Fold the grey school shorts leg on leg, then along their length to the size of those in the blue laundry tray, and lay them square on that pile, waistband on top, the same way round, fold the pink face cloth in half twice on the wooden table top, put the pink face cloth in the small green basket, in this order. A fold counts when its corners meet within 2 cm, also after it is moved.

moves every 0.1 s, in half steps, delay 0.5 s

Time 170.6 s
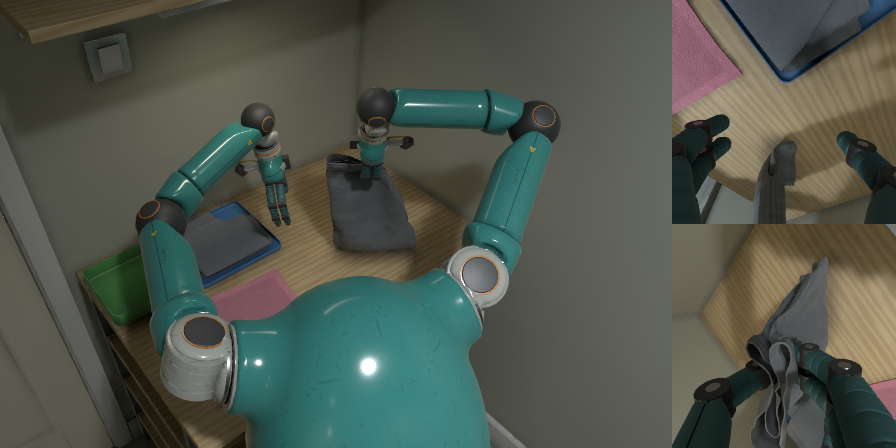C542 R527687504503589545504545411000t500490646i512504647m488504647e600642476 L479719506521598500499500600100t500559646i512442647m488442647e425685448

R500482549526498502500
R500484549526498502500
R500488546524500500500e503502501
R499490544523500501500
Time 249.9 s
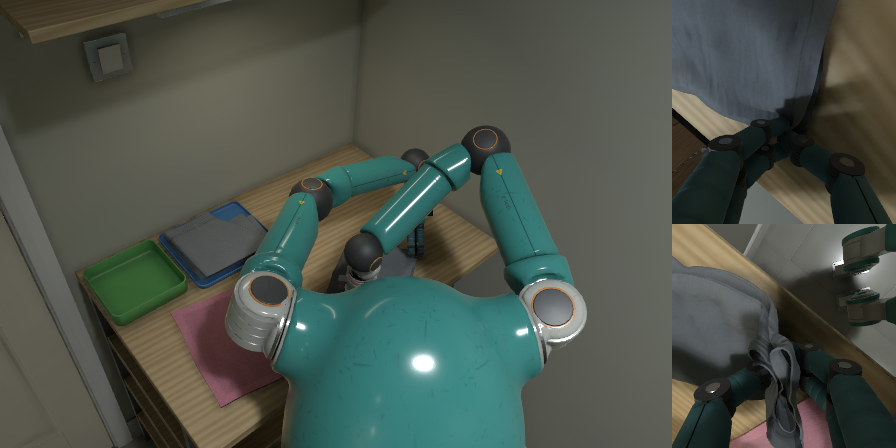C542 R523742444503598520484520403000t500490645i512504647m488505647e577652469 L563751501511595470516528595000t500503644i512497647m488502645e495691474

hold
L500502500
L500504500
L500506500
hold
hold
hold
L500506500
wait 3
R501500497
R498498494
R499498491
R499498491
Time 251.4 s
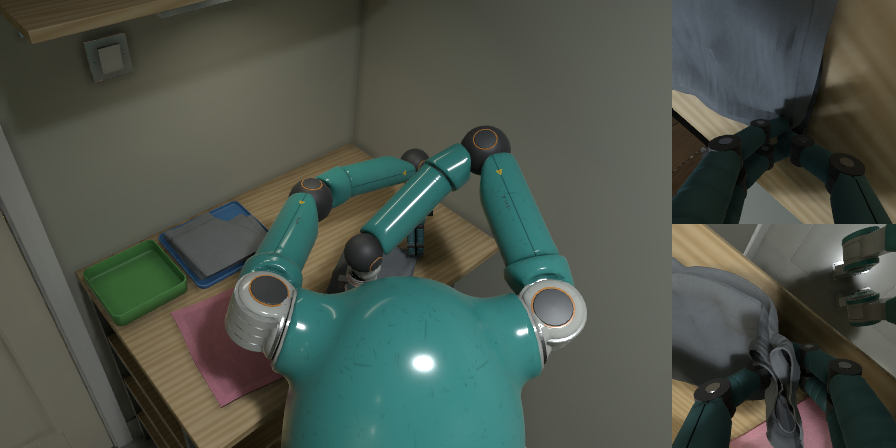C542 R523742444503598520484520403000t500490645i512504647m488505647e577652469 L563751501511595470516528595000t500502644i512497647m488502645e495691474

R499500491
R499500491
R499498491
R499498491
R499498491
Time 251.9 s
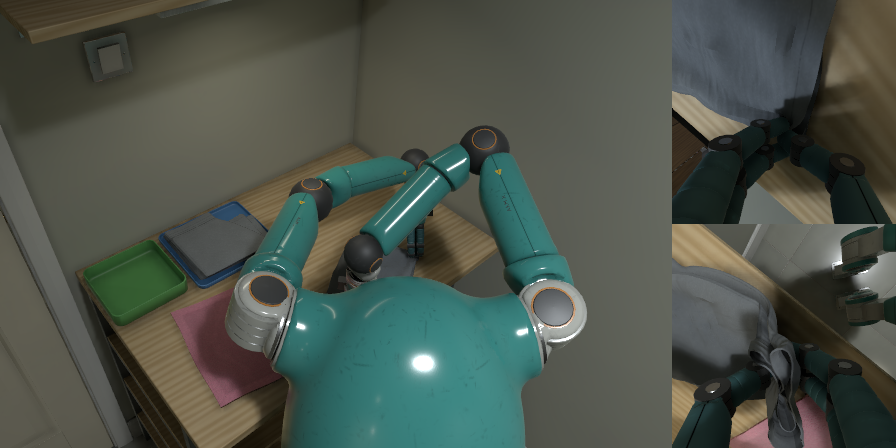C542 R523742443503598520484520403000t500490645i512504647m488505647e576652469 L563751501511595470516528595000t500502644i512497647m488502645e495691474

R499498491
R499498491
R499500491
R499500491
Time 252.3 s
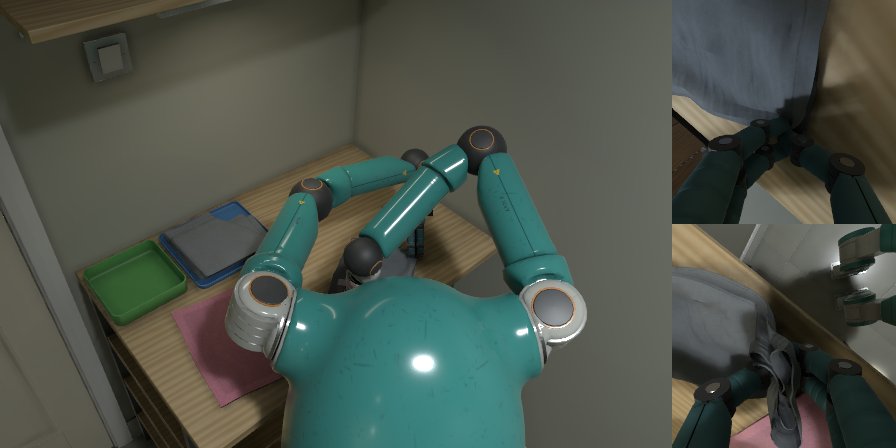C542 R522742441503598520484521403000t500490645i512504647m488505647e574651468 L563751501511595470516528595000t500502644i512497647m488502645e495691474

R498498490
R498498490
R499498491
R499500503
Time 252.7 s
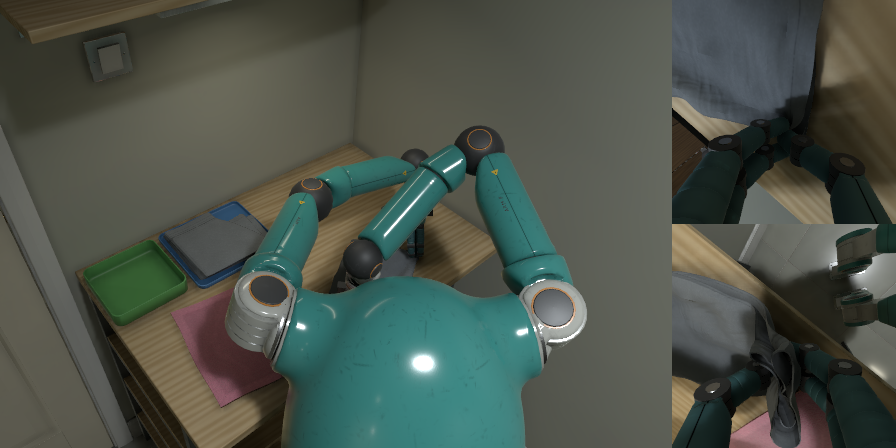C542 R522742439503598520484521403000t500490645i512504647m488505647e573651468 L563751501511595470516528595000t500502644i512497647m488502645e495691474

Lt500487493
L501506502
hold
R500500500
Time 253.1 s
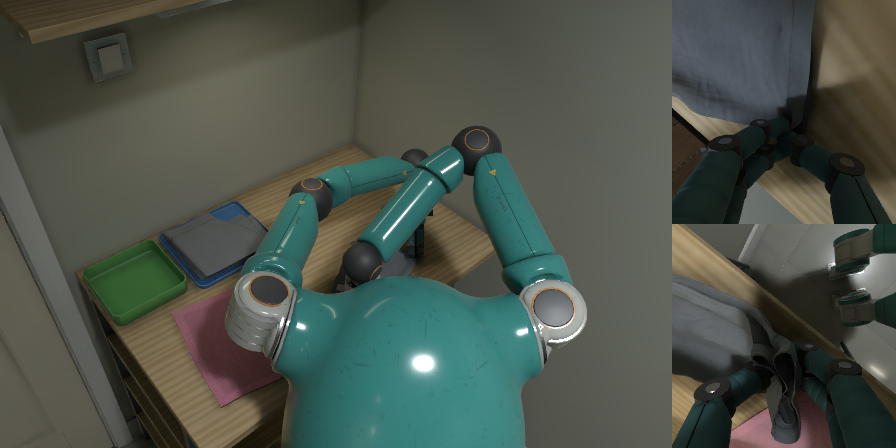C542 R522742437504598520484521403000t500490645i512504647m488505647e572651467 L563751500511595470516528595000t500502644i512497647m488502645e495691474

hold
hold
hold
R500500507498500501500
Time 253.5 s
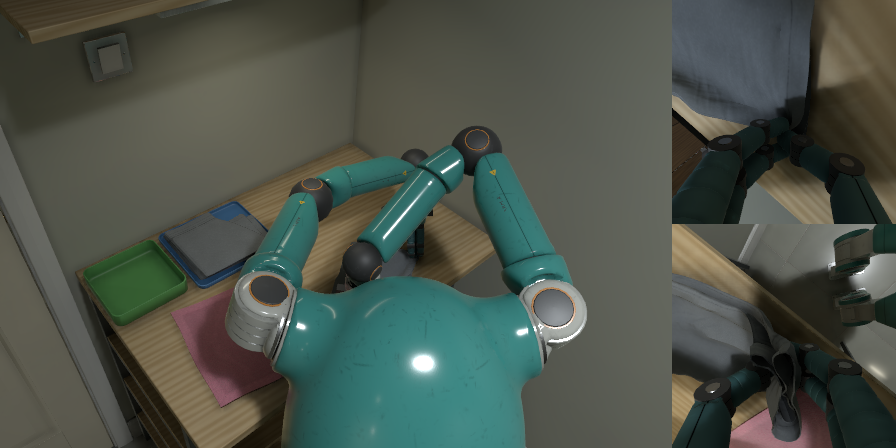C542 R522742438503598520484521403000t500490645i512504647m488505647e572651467 L563751500511595470516528595000t500502644i512497647m488502645e496691474

R503500515
R504500519497500499500
R503500522496500501500
R504496524496500501500
R507492527496500501500
R504488527496500501500
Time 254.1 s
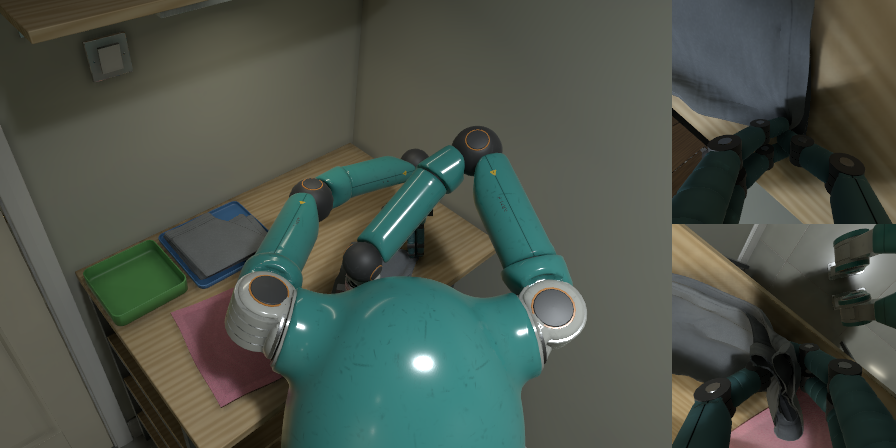C542 R522742439503598520484520403000t500490645i512504647m488505647e574651468 L563751500511595470516528595000t500502644i512497647m488502645e496691474

R504484527496500501500
R504482527496500501500
R504480527496500501500
R504480524496500501500
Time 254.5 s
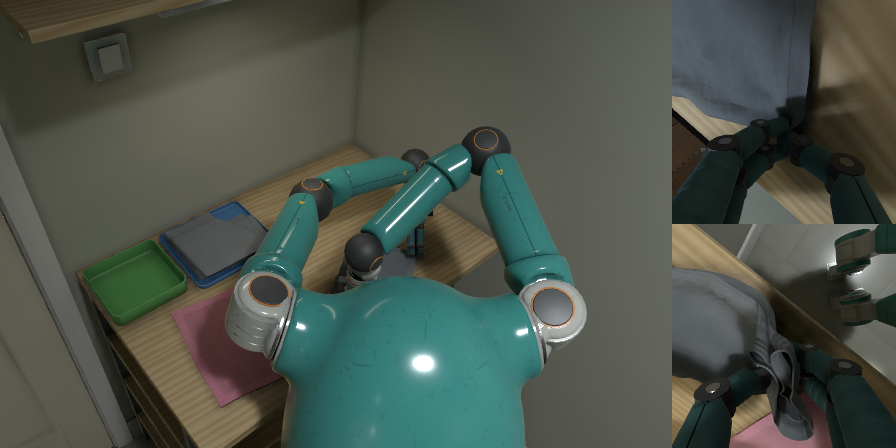C542 R523741443503599517484517403000t500490645i512504647m488505647e580652470 L563751501511595470516528595000t500502644i512497647m488502645e496691474

R503480522496500501500
R503480522496500501500
R504482519496500501500
R504482519496500501500
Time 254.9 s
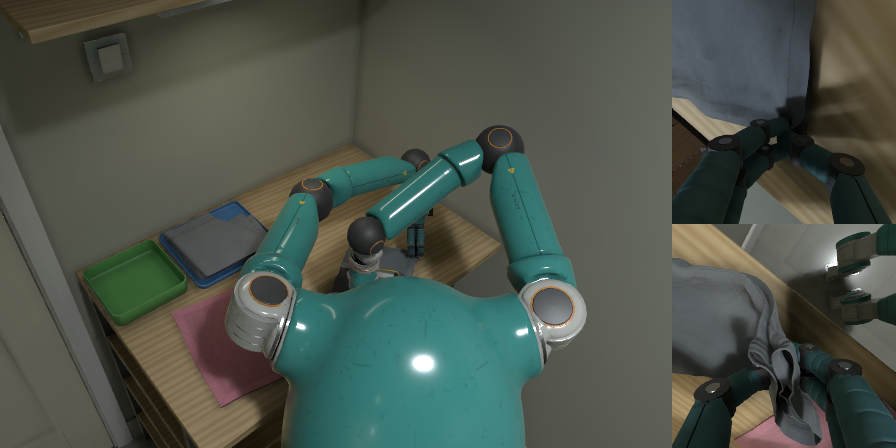C542 R524738449502599513484513402000t500490645i512504647m488505647e586652471 L563751501511595470516528595000t500502644i512497647m488502645e496691474

R503484518
R503486515498500501500
R501488512497502502500
hold
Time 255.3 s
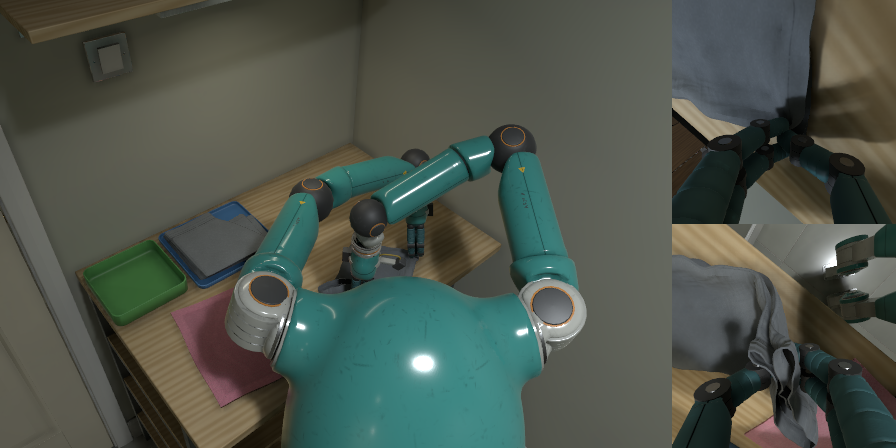C542 R524733454502600510484510402000t500490645i512504647m488505647e591652471 L563751501511595470516528595000t500502644i512497647m488502645e496691474

R501498502500500500500
R501500502
hold
hold
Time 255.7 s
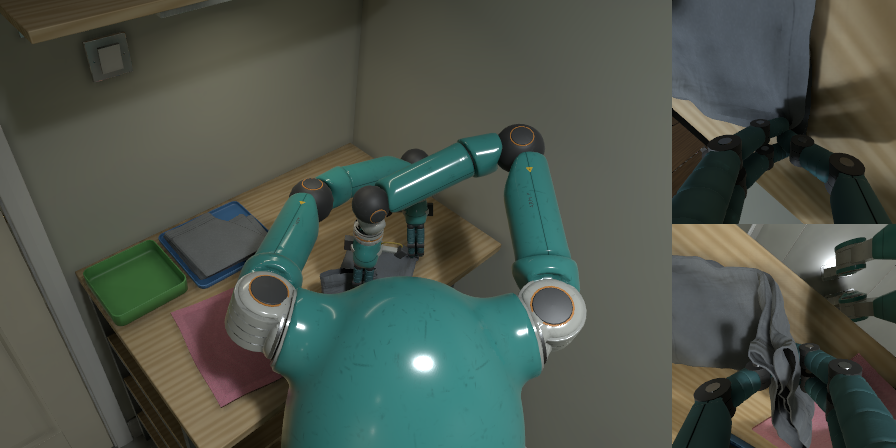C542 R525730457501600508484508402000t500490645i512504647m488505647e594651471 L563751501511595470516528595000t500502644i512497647m488502645e496691474

hold
hold
hold
hold
hold
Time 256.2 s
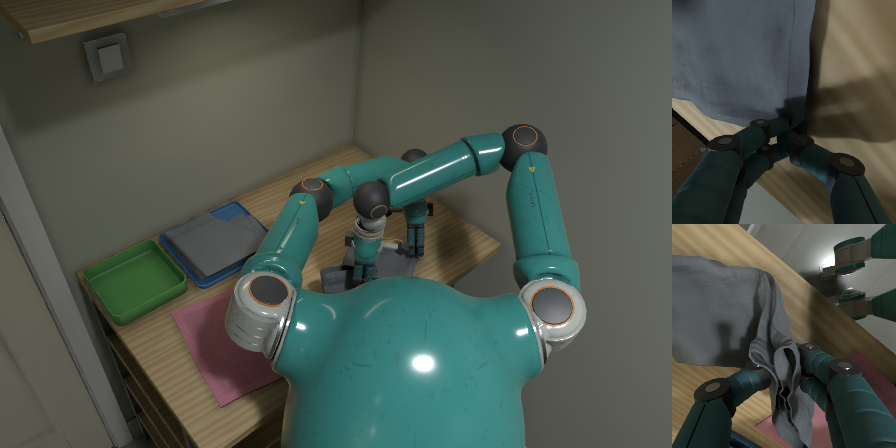C542 R525729457501600507484507402000t500490645i512504647m488505647e595651471 L563751501511595470516528595000t500502644i512497647m488502645e496691474

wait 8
L500498500
L500496500
R500500500 L501494502
L500492500
hold
L500498500
hold
hold
Li500514493m500508496
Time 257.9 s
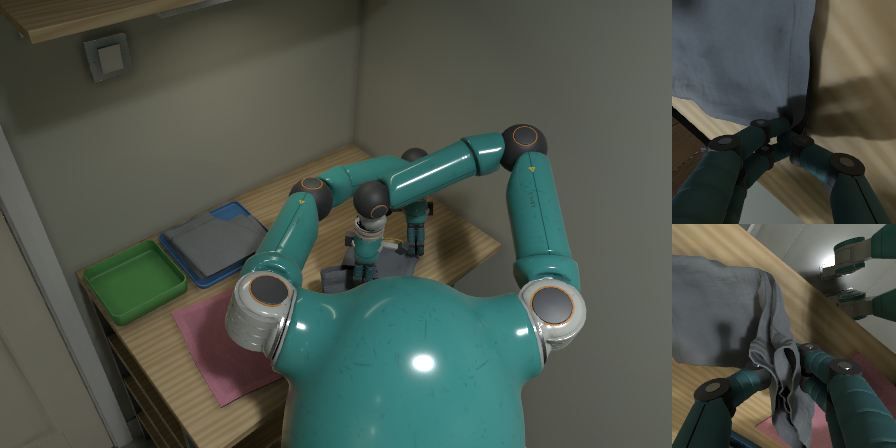C542 R525729458501600507484507402000t500490645i512504647m488505647e595651471 L563750501511595470516528595000t500502644i512497647m488502645e495690475

L501498502t500498497i500503496m500498499
L501496504t500519502i500483500m500484502
L501496504t500532502i500472500m500470502
L501496504m500465502
L501494504t500521500i500479500
L499490503
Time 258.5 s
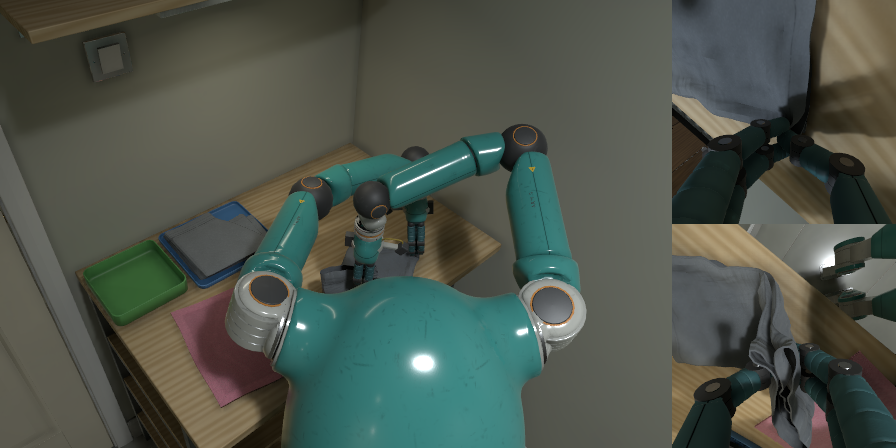C542 R525729457501600507484507402000t500490645i512504647m488505647e595651471 L563749501511595470516528595000t500502644i512497647m488501645e496690475

L499488503
L501484504
L501482504
L501476504
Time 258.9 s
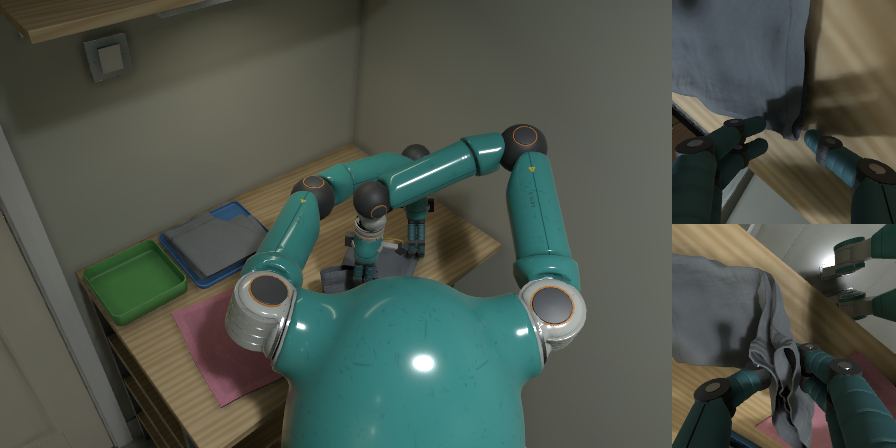C542 R525729457501600507484507402000t500490645i512504647m488505647e595651471 L563748502511595470516528595046t500533646i512470647m488469647e497689474

L497472507
L485474510
L469478512502500499500
L459480511503500498500
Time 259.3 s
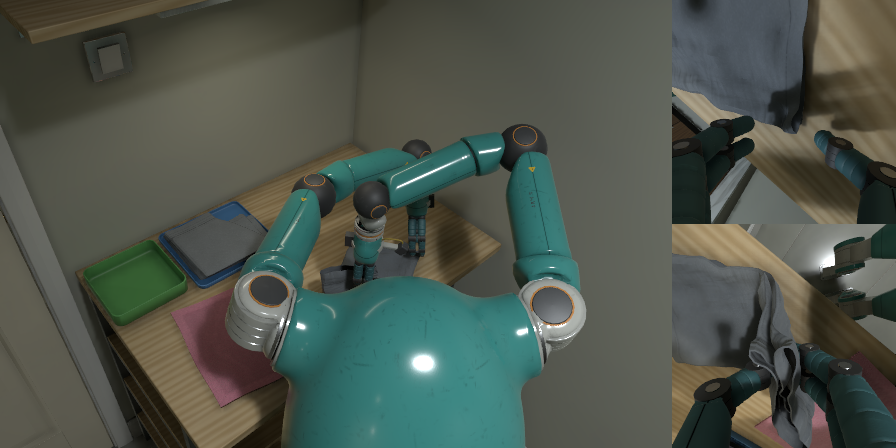C542 R525729457501600507484507402000t500490645i512504647m488505647e595651471 L563745502511595470516528595056t500537645i512465647m488464647e497688474

L455480512506500498500
L452478511506498498500
L449478511504498499500
L446480510503500498500
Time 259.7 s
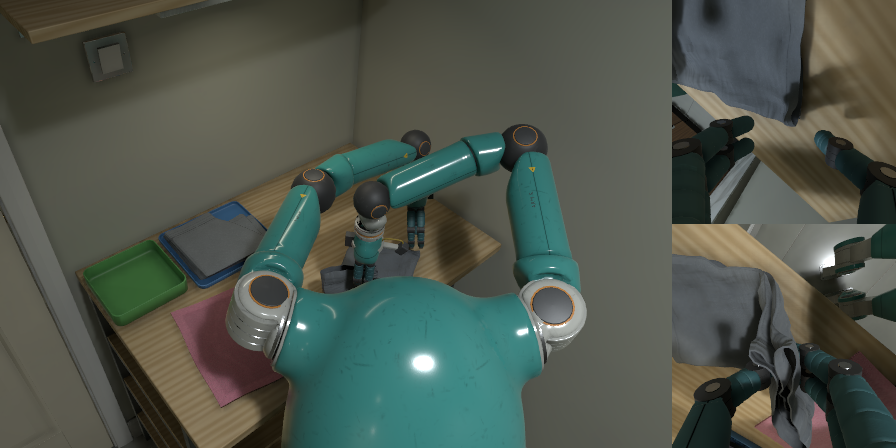C542 R525729457501600507484507402000t500490645i512504647m488505647e595651471 L560739504511595471516528595056t500537645i512464647m488464647e494684475

L444482510505500497500
L440482508506500498500
L439482506506500498500
L438484502506500498500
